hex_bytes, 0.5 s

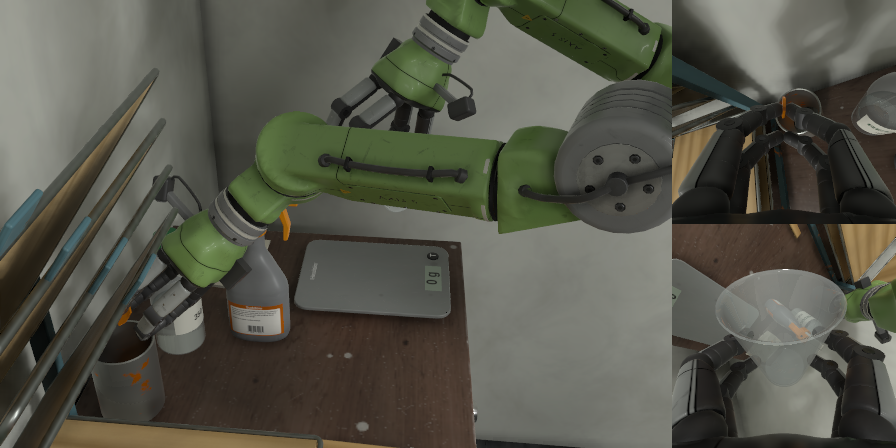R 29 397 764, -52 85 -10, -66 -48 -58, 65, tips 18 -41 146, 18 40 147, -18 36 146, -18 -37 146. L -214 511 614, -70 71 -11, 27 40 88, 0, tips 18 7 147, 18 -9 146, -18 -7 146, -18 7 146. Camera 659, 0 54 84, 100 0 0

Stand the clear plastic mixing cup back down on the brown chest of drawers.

7FF7F97F880080080099C8008008008008008008008008008008008008158708827EB77E7AAFFF800800800800800800800800800800800800
